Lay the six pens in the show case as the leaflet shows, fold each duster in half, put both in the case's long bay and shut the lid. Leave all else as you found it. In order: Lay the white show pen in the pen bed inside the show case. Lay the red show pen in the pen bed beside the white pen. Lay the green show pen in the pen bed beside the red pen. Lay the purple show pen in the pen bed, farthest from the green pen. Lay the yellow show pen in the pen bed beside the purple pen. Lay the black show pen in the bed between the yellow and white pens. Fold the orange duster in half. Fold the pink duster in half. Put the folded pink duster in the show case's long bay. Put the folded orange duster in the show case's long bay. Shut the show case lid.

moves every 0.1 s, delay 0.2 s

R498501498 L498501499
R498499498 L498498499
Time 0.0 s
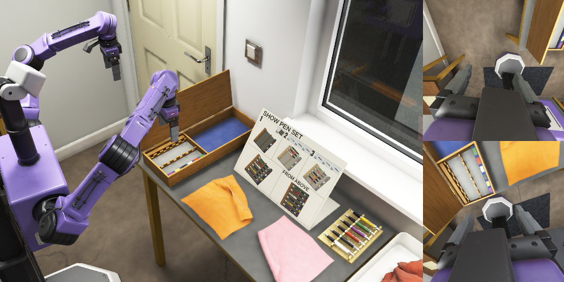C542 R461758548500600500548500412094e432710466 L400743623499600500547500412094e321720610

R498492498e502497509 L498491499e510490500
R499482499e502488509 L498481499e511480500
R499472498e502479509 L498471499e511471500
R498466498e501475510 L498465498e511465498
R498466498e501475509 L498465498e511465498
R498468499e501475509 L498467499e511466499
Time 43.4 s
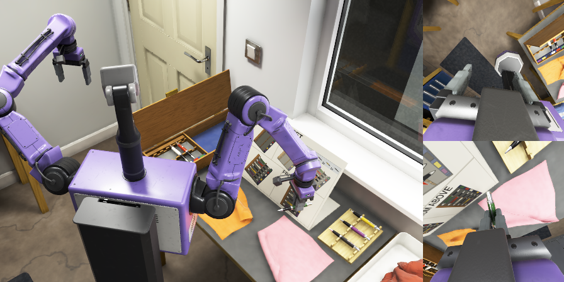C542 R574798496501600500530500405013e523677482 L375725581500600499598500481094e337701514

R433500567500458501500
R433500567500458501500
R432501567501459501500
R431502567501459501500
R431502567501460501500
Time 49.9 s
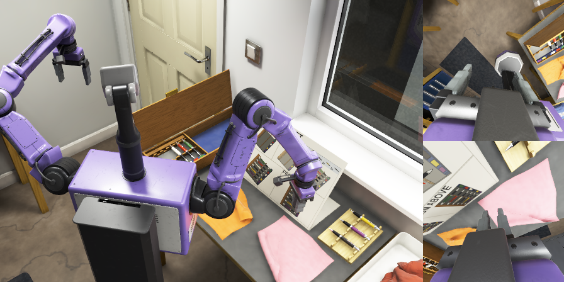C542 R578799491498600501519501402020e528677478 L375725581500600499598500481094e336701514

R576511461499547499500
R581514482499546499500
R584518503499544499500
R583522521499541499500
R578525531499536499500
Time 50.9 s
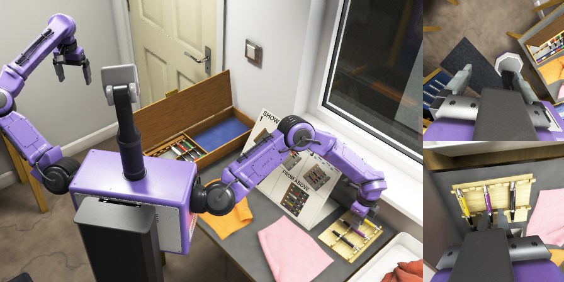C542 R630812484499600500428499431020e561706487 L375725581500600499598500481094e336701514

hold
hold
hold
R500508499500500499500
R500515498
R499520498
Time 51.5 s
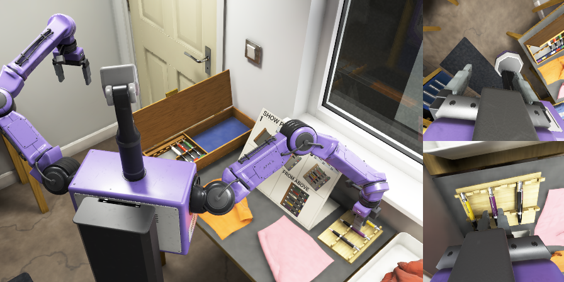C542 R632814485499600500425499433020e564711487 L375725581500600499598500481094e336701514

R500521499
R500517499
R500513500
R500508500
hold
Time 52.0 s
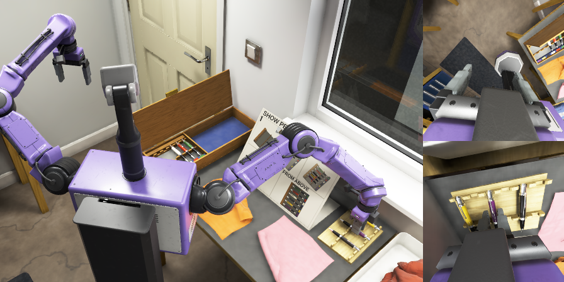C542 R632820485500600500425500433020e565714487 L375725581500600499598500481094e336701514

hold
R500500500500500500488
hold
hold
hold
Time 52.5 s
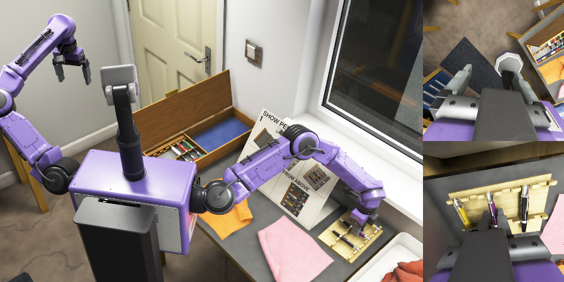C542 R632822485500600500425500433020e566715487 L375725581500600499598500481094e336701514

hold
R500500499500500500495
hold
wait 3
R499486500
R498472500
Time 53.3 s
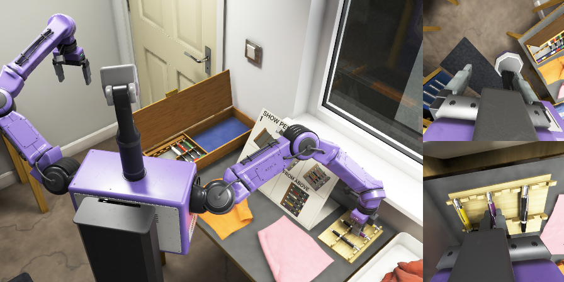C542 R632822485500600500425500433013e566715487 L375725581500600499598500481094e336701514

R492456496500497500500
R483450491500493500500
R464454479500484500500
R446463470500476500500
R429473468500467501500
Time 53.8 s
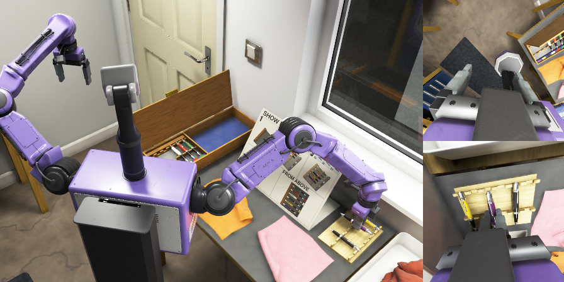C542 R629811483501600500428500431013e562708487 L375725581500600499598500481094e336701514

R420480473499461501500
R417484488499457501500
R418488505499455501500e447460489
R422490525499454501500e446469499
R426493540499453501500e447476504
